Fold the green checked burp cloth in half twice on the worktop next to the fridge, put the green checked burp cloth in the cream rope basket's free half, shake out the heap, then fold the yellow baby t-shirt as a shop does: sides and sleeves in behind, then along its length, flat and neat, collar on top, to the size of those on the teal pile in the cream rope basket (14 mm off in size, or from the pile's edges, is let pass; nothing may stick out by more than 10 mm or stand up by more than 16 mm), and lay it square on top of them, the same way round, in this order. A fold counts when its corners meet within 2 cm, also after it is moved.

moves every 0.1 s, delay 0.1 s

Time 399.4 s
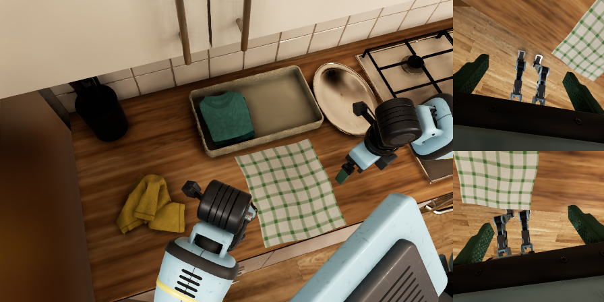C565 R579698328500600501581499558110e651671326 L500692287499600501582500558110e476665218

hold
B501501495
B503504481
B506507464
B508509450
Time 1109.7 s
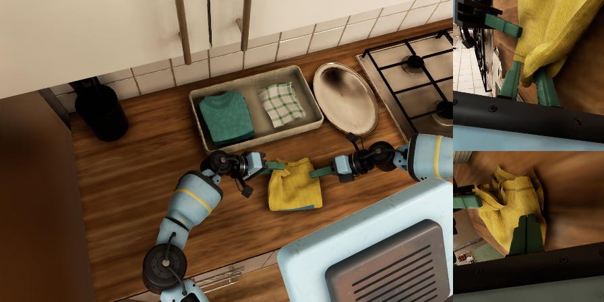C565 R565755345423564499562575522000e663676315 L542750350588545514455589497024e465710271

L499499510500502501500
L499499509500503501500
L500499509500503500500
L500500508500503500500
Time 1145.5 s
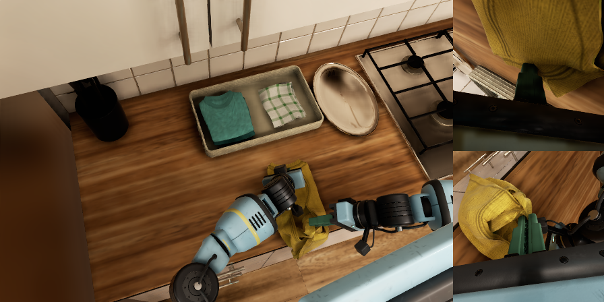C565 R556735302428570504430428504002e671680298 L549757350528575560409540491000e483703261

R499508496500500499500 L493503508
R499508496500500499500 L493503508
R499508497500500499500 L494503508
R499508497 L493503508
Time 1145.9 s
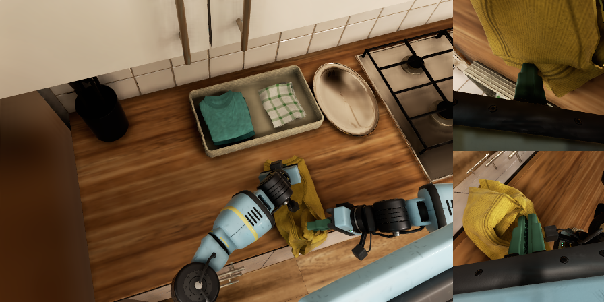C565 R556738301429571504429429504002e670680298 L547757353528575560409540491000e483704261

R499508497500500499500 L494503508
R499509498 L494503508
R499509498500500499500 L494503507
R499509498 L494503507
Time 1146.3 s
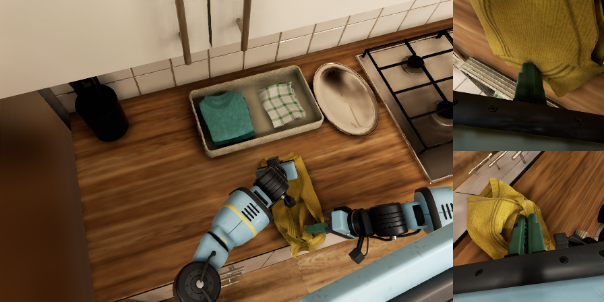C565 R556742299431572504428430504002e668680299 L544757357528575560409540491000e484705262

R499509498500500499500e494499501 L494503507
R499509498e494499501 L494503508
R499509498500500499500e494499501 L494503507
R499510498e495502502 L495503507
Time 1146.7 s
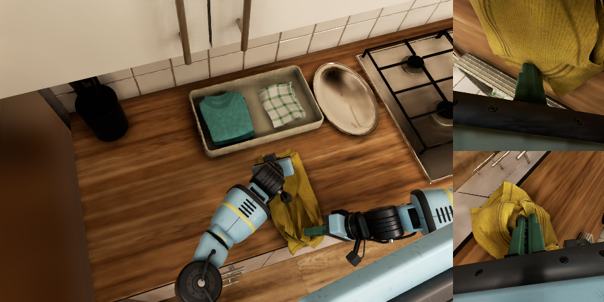C565 R555746298432573504427431504002e666680299 L542757359528575560409540491000e485707262

R499509499 L495503507
R500509499500500499500 L495503506
R500508499 L496503505
R499506500 L497503504
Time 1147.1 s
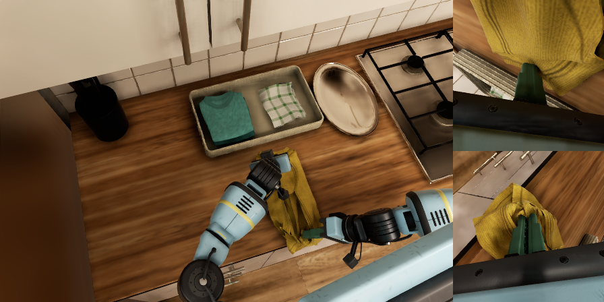C565 R555750297433574504426432504002e664681300 L541757362528575560409540491000e486708263

R499504500 L497503503
R500502500
hold
L499503501
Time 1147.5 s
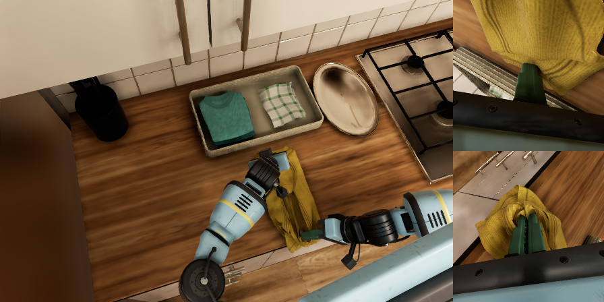C565 R555752297433574504426433504002e663682301 L540757363528575560409540491000e486708263

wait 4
R499500502
hold
hold
L499503501
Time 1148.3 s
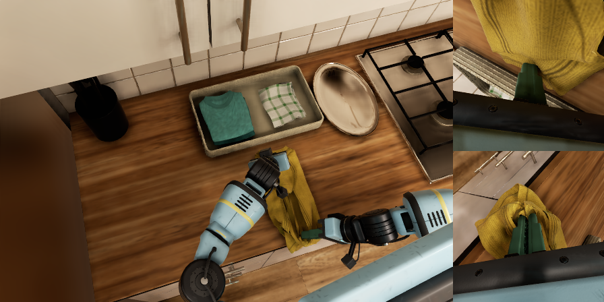C565 R555752298433574504426433504002e663682301 L540757363528575560409540491000e486708263

hold
R500501500
R500501500500500500510
R500500500500500500508
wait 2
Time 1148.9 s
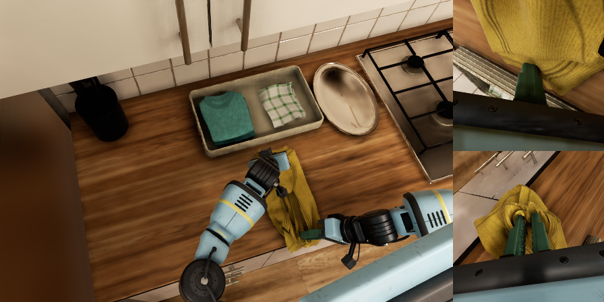C565 R555752297433574504426433504010e663683301 L540757363528575560409540491000e486708263

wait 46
R500500500499500500508
hold
R500500499500500500507
R501499498
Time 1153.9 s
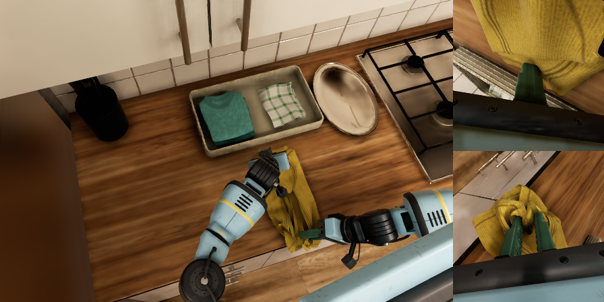C565 R555752297433574504426433504024e663683301 L540757363528575560409540491000e486708263

hold
R500499499
R500499498
R502496496
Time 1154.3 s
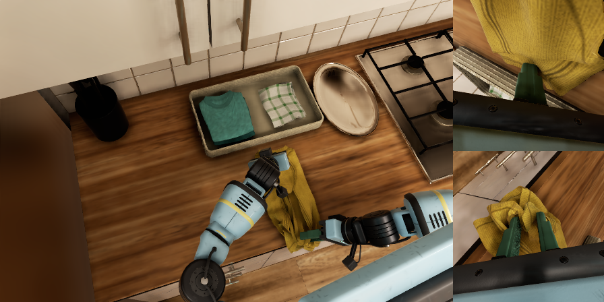C565 R555751296433574504426433504024e664682301 L540757363528575560409540491000e486708263

R504493494
R506489492
R507487493500500499497e511500497 L499502501
R508487497500500498500e511501497 L499497500
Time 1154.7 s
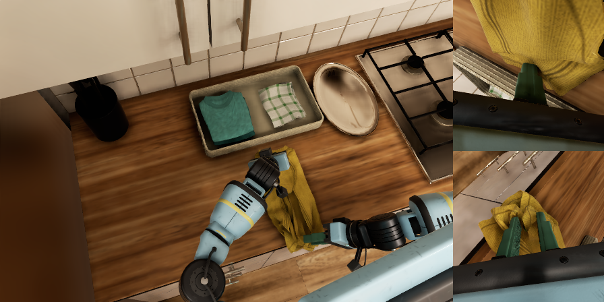C565 R557748293433574504426433504024e666681300 L540757363528575560409540491000e486708263

R510490501499499497497 L498490500
R511490504499499497500 L497482499499501499500
R513490505500499497497 L495481497497502497500
R515490506500499497500 L491483495495503496500
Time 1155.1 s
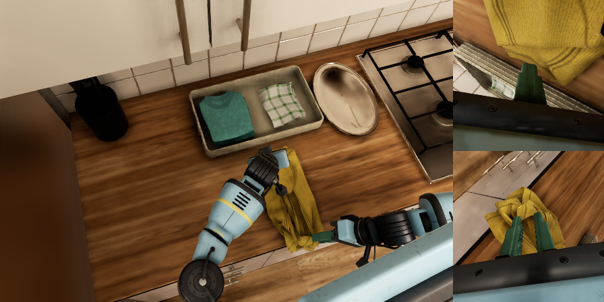C565 R562743294436577503423436504015e671680298 L539752363529576558409541491000e486706263

R516492508499499497500 L489486493493504495500
R518493510499499497500 L486488490492505494500
R519494512500499497496 L483489488492506493500
R519495513500499497500 L479490486492506493500
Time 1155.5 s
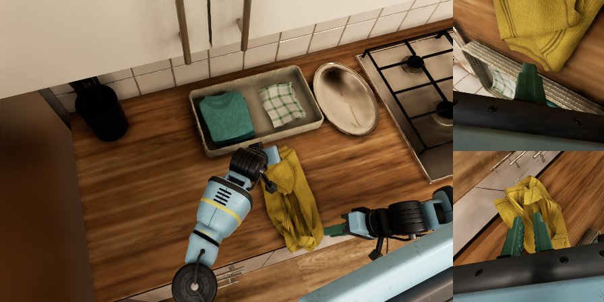C565 R569739298440580502420440503011e678681295 L533746359539579548412547492000e483706262

R517497513500499497500 L476493484492505493500
R514498511e509501495 L475495484493504494500
R510499508500500498500 L476496484494504495500
R505500505 L481497487495504496500
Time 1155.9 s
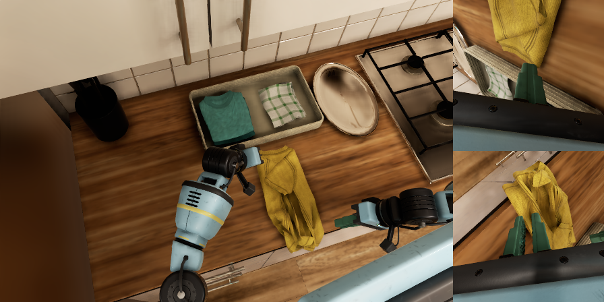C565 R576738303442582501419442502011e684683293 L524743353548579537416554493000e478707258

R501500502499500499503 L486500491496503497500
R500500500 L493501496
R500500500500500500497
hold
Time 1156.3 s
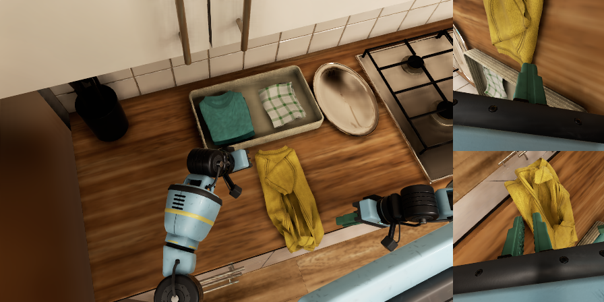C565 R577738304443582501418443502014e684683293 L518742349553579531419558494000e475708256

hold
L500500500
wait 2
L501498496501504501500
L502497492503508503510
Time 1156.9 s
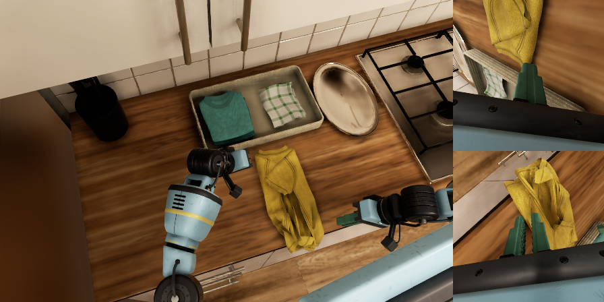C565 R577738304443582501418443502011e684683293 L518742349553579531419558493000e475708256

L502495489505511504507
L502494486505514504505
L503494484505516504500
L504495484506516505503
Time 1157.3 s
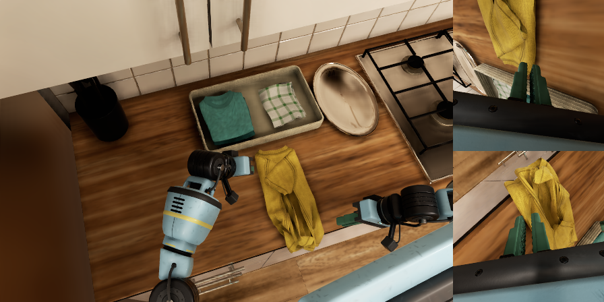C565 R577738304443582501418443502011e684683293 L519740344554580527416553510006e473708255

L504496485506516505500
L504496485506516505500
L503497486506516505500
L503497486506516504503e495495495
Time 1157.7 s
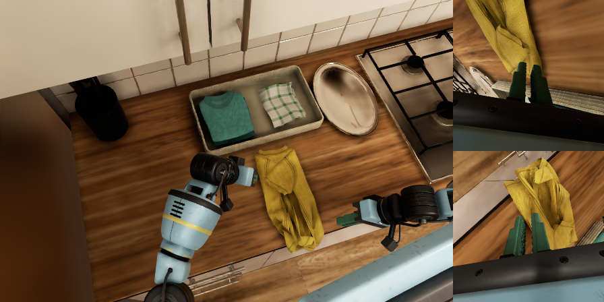C565 R577738304443582501418443502011e684683293 L520738337553582521418543538009e470707252

L504498486507515504500e493496493
L504498487508514504500
L504499487509514504500
R500501500 L504499487509515504503
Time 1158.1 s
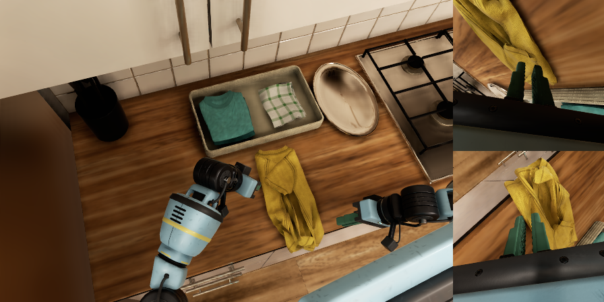C565 R577737304443582501418443502011e684683293 L522737331552583518427532561012e467706250

L504499487509515504500
L504499488509514504500
L503499488509514504500
L504499488509514504504
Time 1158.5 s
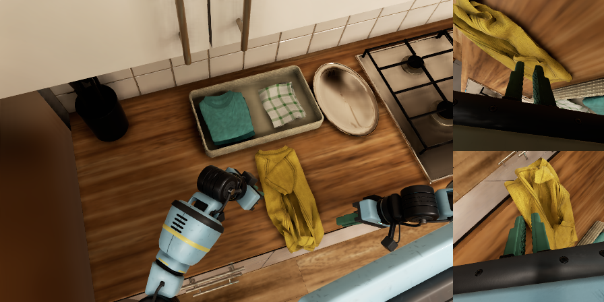C565 R577738304443582501418443502011e684683293 L524737325551584519441518579015e464706247

L504499488509514504500
L504499488509514504500
L504499488509514504500
L503500488509514504503
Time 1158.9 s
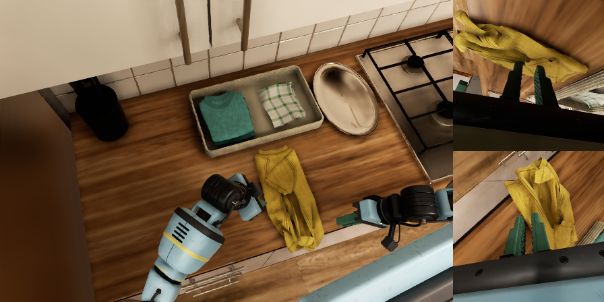C565 R577738304443582501418443502011e684683293 L525736320549585520459502591019e461707244

L504500488508515505500
L504500488508515505500
L504500488508514505500
L504500487508514504504
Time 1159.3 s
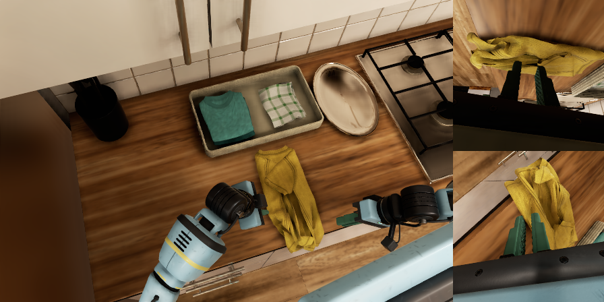C565 R577738304443582501418443502011e684683293 L527736314547586521481487597022e459708241

L505500487508515504500
L505500488508515505500
L505500489509515505500e497498496
L505500489509515505504e496496494
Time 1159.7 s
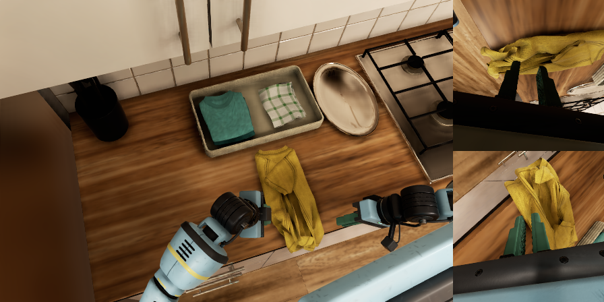C565 R577738304443582501418443502011e684683293 L529736309546586521504474597026e457708239

L505500489508514504500e498499497
L505499489508514504500
L505501489508514505500
L505499489508515505500
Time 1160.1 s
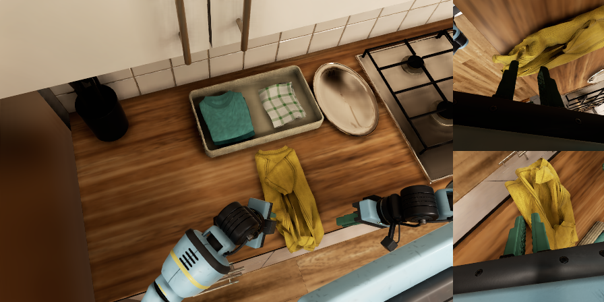C565 R577738304443582501418443502011e684684293 L531736304545587523527463589030e456708237

L505501489507515505500
R500500500 L505501490507515505504
L505501491507515505500
L505501491507515505500
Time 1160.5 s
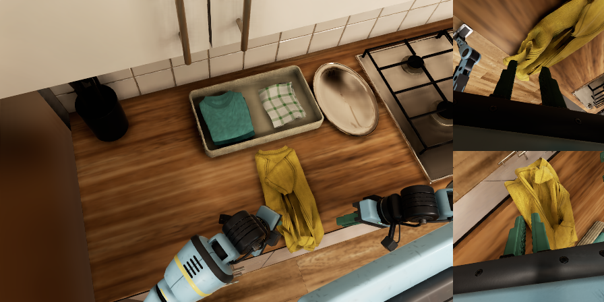C565 R577738304443582501418443502011e684684293 L534736299543587523549456575034e455708236

L506501490508515505500
L506502491508514505500
L505502492507513505500
L504501493505512504503e500498500
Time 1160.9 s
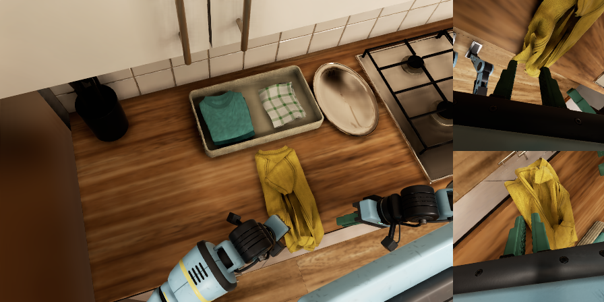C565 R577738304443582501418443502011e684684293 L536737295541588524568453557034e455709236

L503500495504509503500e500496499
L502500497503505502500
L501501498501502501500
L500502499500501500500
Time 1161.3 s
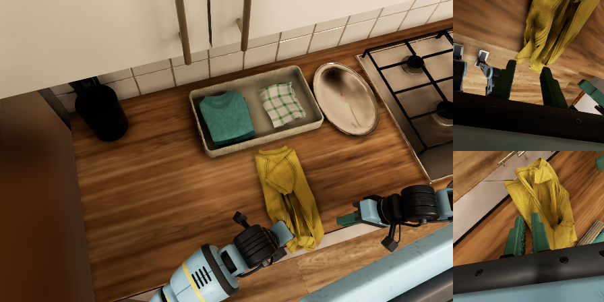C565 R577738304443582501418443502011e684683293 L537737293540588524576453546037e455708236

hold
hold
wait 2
R496502500500498499503 L501501504500502500497
R492504500501495498506 L502503507500504501495
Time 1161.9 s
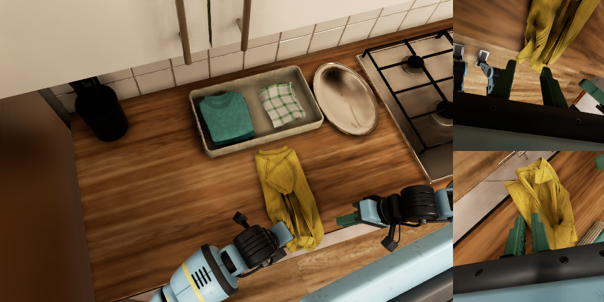C565 R577738304443582501418443502011e684683293 L537738293540588524576453545037e455708235

R488507500501492496500 L503506511499505501500
R486508500501491495505 L503507513499507501497
R485508501501490495500 L503507514500508501500
R485508501501490495503 L504507513500507501500
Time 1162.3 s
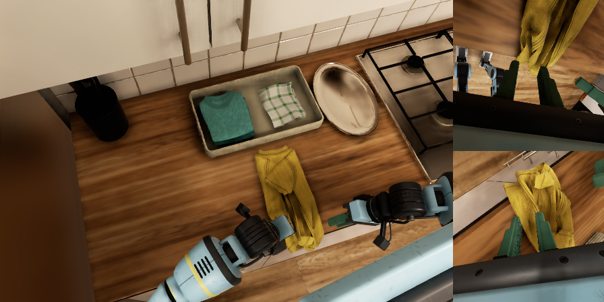C565 R572740304448585496415448493022e677683296 L538740298541589520580455540029e457709239

R487508500501491495500 L504506512500506501500
R488506500501493496500 L503505510500506501497
R491505500500494497500 L502504508500505501500
R494504500500496498500 L501502506500503500500
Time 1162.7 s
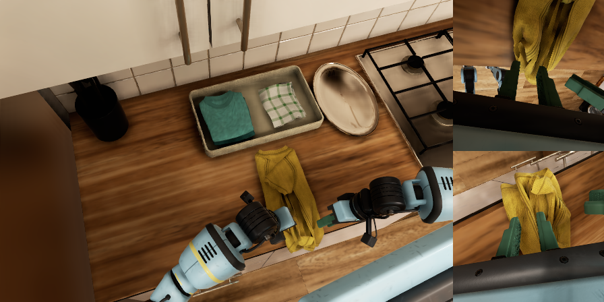C565 R567743304455589491413454481025e667684300 L540742303541590516584456532025e461711244

hold
L500500500
R500500500500500500500
hold
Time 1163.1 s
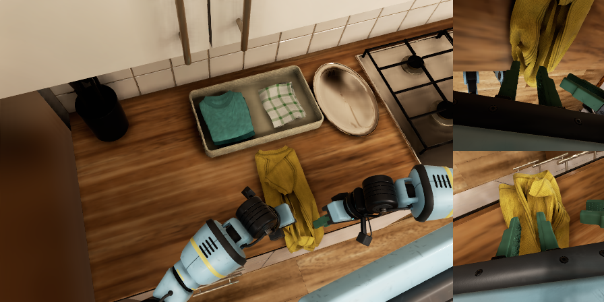C565 R565745304457590489413456477025e664684301 L540743304542590514585456529026e462711245

hold
R498502500501499498500 L501503501
R497505499501499496500 L501505501500499501500
R496508499501499495500 L501508501499499502500
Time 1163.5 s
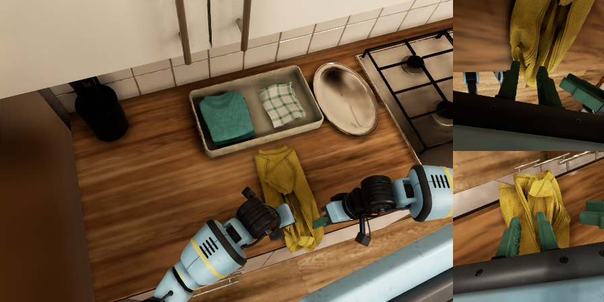C565 R564745304459591489413458476025e663684302 L540744305541590514585456529026e462712245

R496510499502498494500 L502509501499498502500
R496511499502498493500 L502511501499498502500
R497511499502499493500 L502511500
R498512499501499496500 L502510500500499501500
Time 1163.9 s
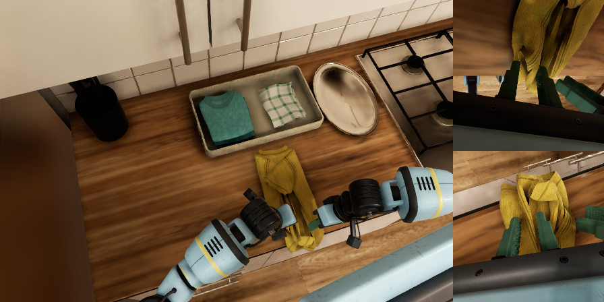C565 R563749304467594491410466473025e657683302 L541747305539591514585459532026e463713246

R498511500 L503510501
R499510500 L503510501
R499509500 L503509501
R499507499 L502506501
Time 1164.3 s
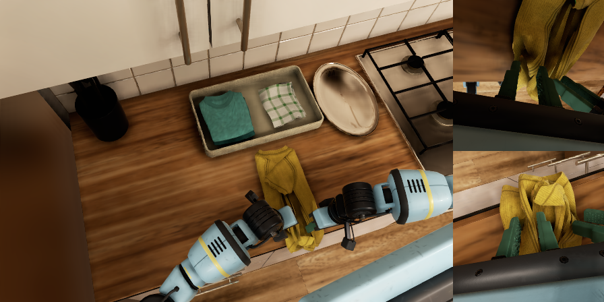C565 R562754303470595491409469472025e653684303 L542752305538592514586460532026e464715247

R499505500 L501504501
R500503500
hold
hold
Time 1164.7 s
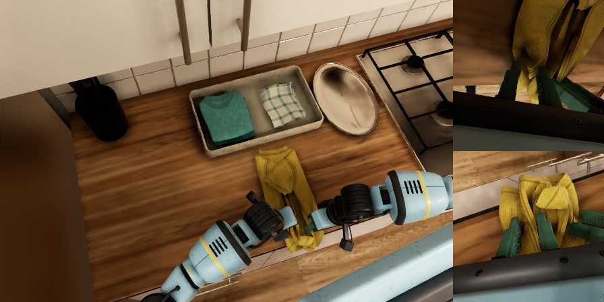C565 R561756303470595491409469472025e653685304 L543754306538592514586460532026e464716247

R500500500500500500494 L500500499500500500493
hold
L500500500
hold
R500500500500500500493 L500500500500500500493
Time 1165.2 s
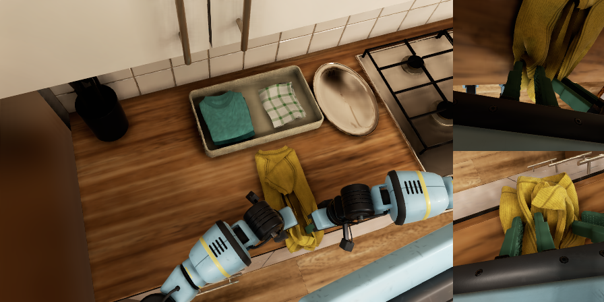C565 R562756303470595491409469472019e653685304 L543754305538592514586460532019e464716247

hold
hold
hold
R500500500500500500496 L500500500500500500495
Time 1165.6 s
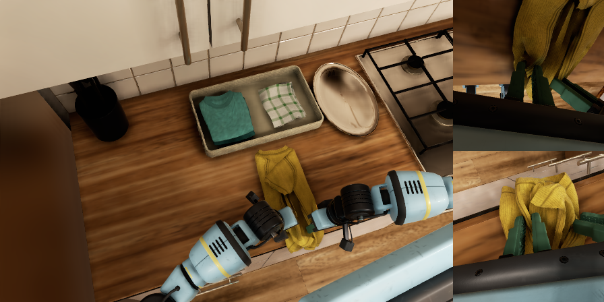C565 R562756303470595491409469472012e653685304 L543754305538591514586460532012e464716247

hold
L500500500500500500504
hold
R500500500500500500497 L500500500500500500497
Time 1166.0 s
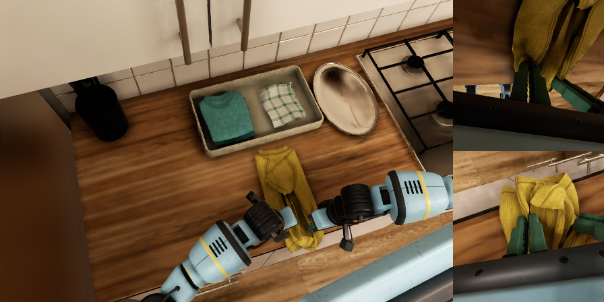C565 R562756303470595491409469472005e653685304 L543754305538591514586460532005e464716247

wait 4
L500500500500500500497
hold
hold
hold
R501497501 L499497500
R502494501 L498494500
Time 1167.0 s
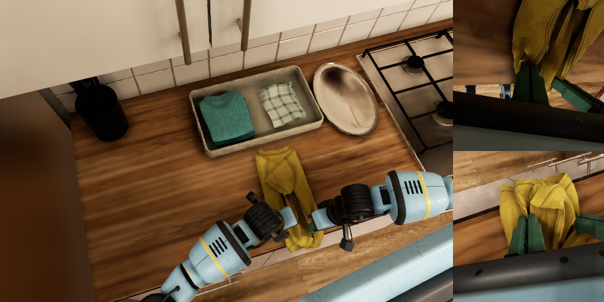C565 R562756303470595491409469472002e653685304 L543754305538591514586460532002e464716247

R504492501 L496492499
R505491501 L495491498
R505491501 L494491498
R506492502e506495497 L494493498
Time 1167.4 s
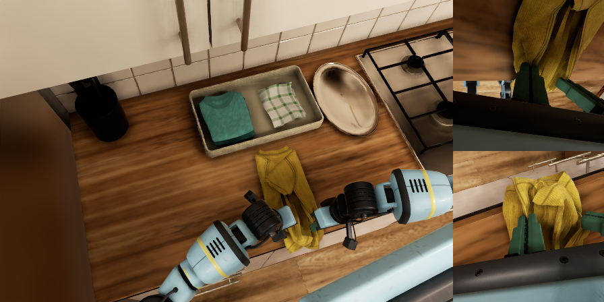C565 R563753304470595491409469472002e655684303 L541751305538591515586460532002e463714246

R507493502499500501500e509496497 L494494498e496494496
R507494502499500503500 L494494498
R507494502499500503500 L493495497
R508495503499500503500 L493496496
